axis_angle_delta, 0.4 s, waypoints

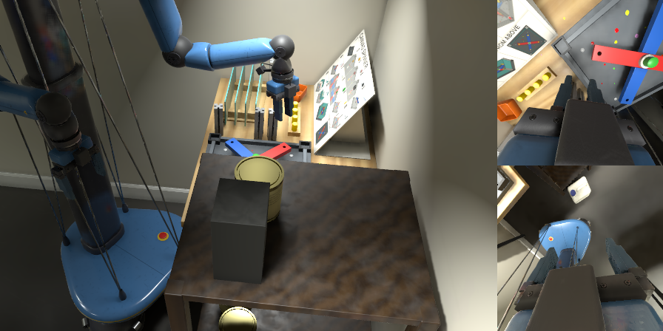R 233 -215 190, 14 0 -99, 0 -100 0, 94. L 487 374 156, 15 -6 -99, -34 -94 0, 32. Base. Camera 1025 -688 1043, -39 62 -69, 84 55 2

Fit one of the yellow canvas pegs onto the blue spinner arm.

right position: 0.0 0.0 0.0
left position: -0.5 8.5 -3.2; rotation: 0.26 0.51 -0.82 11.6
base: 0.0 0.0 0.0
